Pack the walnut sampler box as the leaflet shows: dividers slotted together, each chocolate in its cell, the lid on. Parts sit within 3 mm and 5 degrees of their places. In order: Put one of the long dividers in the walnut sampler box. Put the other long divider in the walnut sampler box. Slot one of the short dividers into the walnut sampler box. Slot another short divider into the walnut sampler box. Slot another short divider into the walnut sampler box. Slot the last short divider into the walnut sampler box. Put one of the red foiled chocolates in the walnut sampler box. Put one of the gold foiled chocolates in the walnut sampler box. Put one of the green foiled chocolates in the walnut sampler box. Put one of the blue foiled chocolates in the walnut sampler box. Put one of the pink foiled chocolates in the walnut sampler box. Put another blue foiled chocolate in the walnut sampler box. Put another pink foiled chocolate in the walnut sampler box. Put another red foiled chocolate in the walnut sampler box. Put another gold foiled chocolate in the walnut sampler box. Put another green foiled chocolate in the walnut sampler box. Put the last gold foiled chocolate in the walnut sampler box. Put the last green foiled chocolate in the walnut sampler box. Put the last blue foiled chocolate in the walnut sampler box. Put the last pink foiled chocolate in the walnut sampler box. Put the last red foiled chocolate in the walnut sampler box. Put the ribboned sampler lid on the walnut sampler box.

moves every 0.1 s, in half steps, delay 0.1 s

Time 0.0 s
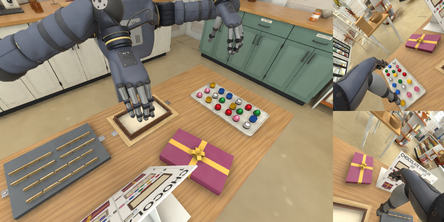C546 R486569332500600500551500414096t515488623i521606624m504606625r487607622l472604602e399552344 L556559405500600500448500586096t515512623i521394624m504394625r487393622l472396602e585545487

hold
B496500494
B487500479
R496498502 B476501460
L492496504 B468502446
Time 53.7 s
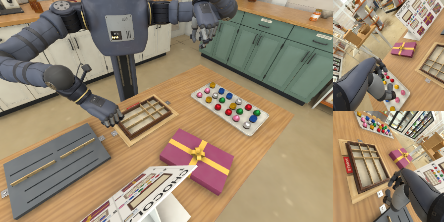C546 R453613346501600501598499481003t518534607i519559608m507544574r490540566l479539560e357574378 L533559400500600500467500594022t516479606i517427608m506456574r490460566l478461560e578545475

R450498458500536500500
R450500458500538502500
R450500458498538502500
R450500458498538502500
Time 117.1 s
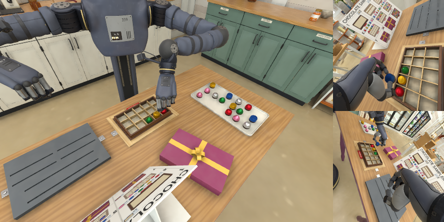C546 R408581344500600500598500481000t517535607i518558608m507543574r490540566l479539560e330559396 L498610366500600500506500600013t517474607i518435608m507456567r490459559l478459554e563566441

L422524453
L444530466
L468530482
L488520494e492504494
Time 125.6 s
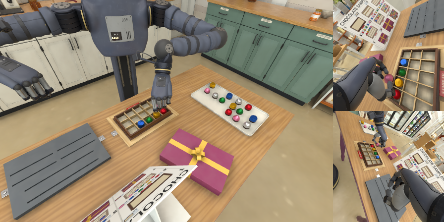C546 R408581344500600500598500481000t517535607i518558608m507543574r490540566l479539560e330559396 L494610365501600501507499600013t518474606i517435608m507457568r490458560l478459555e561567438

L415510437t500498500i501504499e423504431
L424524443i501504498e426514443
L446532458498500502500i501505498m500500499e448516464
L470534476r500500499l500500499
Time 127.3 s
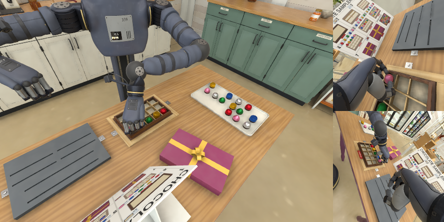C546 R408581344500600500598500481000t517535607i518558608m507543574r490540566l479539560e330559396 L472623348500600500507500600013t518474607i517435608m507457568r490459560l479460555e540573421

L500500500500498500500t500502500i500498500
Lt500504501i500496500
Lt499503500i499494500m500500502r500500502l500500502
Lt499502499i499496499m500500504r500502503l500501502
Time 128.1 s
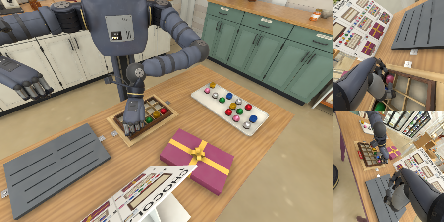C546 R408581344500600500598500481000t517535607i518558608m507543574r490540566l479539560e330559396 L472624349500600500506500600020t517478607i517429608m507457573r491460565l479461558e540574421

Ll500500501
Lm500500501
L500498500
L500488500
L500476500t500501500i500498500
L506468502
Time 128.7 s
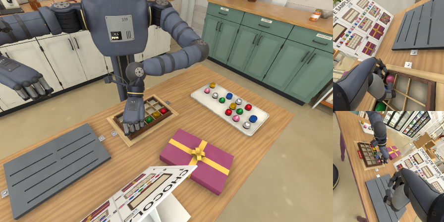C546 R408581344500600500598500481000t517535607i518558608m507543574r490540566l479539560e330559396 L472622348500600500506500600020t517478607i517429608m507457574r491460566l478461559e540574421

L514464506t500501500
L534458518
L556456530e554472534
L578470541e570476551
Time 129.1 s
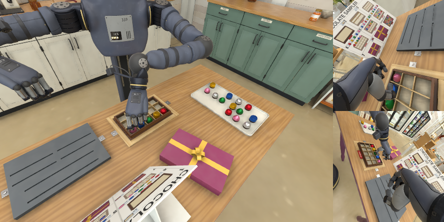C546 R408581344500600500598500481000t517535607i518558608m507543574r490540566l479539560e330559396 L477614351500600500506500600022t517479607i517427608m507457574r491460566l478461559e543570422

L594488549
L600498551
L600502551
L598502549
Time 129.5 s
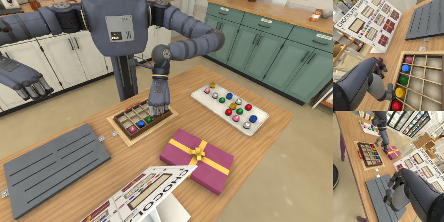C546 R408581344500600500598500481000t517535607i518558608m507543574r490540566l479539560e330559396 L497611361500600500506500600022t517479607i517427608m507457574r491460566l478461559e559567436

L598500551e557486590
L598500551
L600498551
L600500551
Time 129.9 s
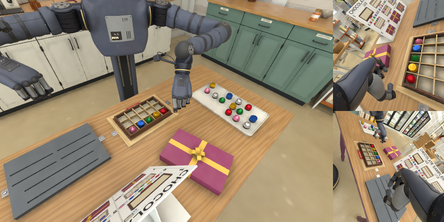C546 R408581344500600500598500481000t517535607i518558608m507543574r490540566l479539560e330559396 L518612372500600500506500600022t517479607i517427608m507457574r491460566l478461559e572566455

L600500551
L598500551
L598500551
L598500549
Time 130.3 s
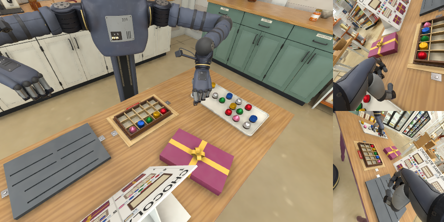C546 R408581344500600500598500481000t517535607i518558608m507543574r490540566l479539560e330559396 L539611383500600500506500600022t517479607i517427608m507457574r491460566l478461559e578564476

L600500549
L600500551
L600500551
L598500551
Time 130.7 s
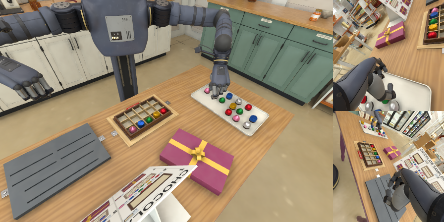C546 R408581344500600500598500481000t517535607i518558608m507543574r490540566l479539560e330559396 L561612394500600500506500600022t517479607i517427608m507457574r491460566l478461559e579561494

L598502549
L594514547
L584528543
L558536531
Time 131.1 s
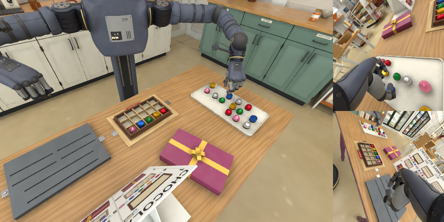C546 R408581344500600500598500481000t517535607i518558608m507543574r490540566l479539560e330559396 L581613404500600500506500600022t517479607i517427608m507457574r491460566l478461559e578558506

L534534518
L514522506
L504508502
hold
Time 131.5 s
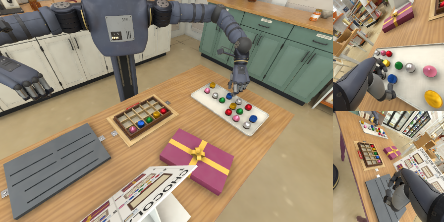C546 R408581344500600500598500481000t517535607i518558608m507543574r490540566l479539560e330559396 L588619407500600500506500600022t517479607i517427608m507457574r491460566l478461559e577558508

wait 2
L500510496
L502522494t500495500i500504500
L502526496i500505500
L500522498i501505500
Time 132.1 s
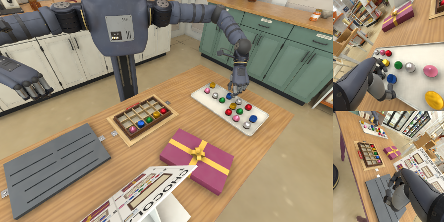C546 R408581344500600500598500481000t517535607i518558608m507543574r490540566l479539560e330559396 L588621407500600500506500600021t517478607i517428608m507457574r491460566l478461559e577559507

Li501505500
L500504500i501505500
Lt500498500i500505500
L500502500t500501499i500501499
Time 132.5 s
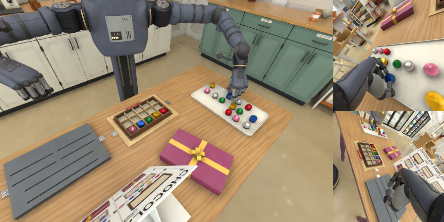C546 R408581344500600500598500481000t517535607i518558608m507543574r490540566l479539560e330559396 L588624406500600500506500600014t517474607i518434608m507457574r491460566l478461559e577559506

Lt500498498i500502498m500500497r500500497l501499498
hold
Lt501496499i501503499m500500497l501500497
Lm500500497r500500497l500500498
